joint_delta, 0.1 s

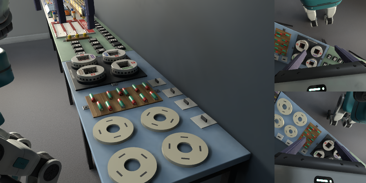R joints 20 125 11 121 -44 98 -149, 266 -351 291, 0 0 -100, 0 100 0, 128. L joints 124 2 -88 81 -57 98 -99, 368 -56 285, 0 0 -100, 0 100 0, 128. Torso joints 303. Base. Camera -248 -979 483, 69 52 -51, 59 -81 -2

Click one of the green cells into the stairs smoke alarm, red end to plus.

R512493486497494503507500 B500500500
